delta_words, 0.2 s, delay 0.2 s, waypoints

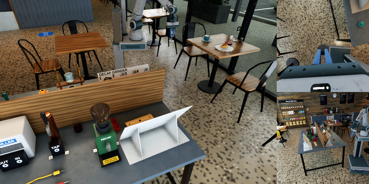R 316 575 1722, 5 98 -22, -98 0 -19, 11. Base. Camera 949, 0 58 81, 100 1 0

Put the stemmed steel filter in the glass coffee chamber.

R near 1 tipaway 0 close 11 B383490605
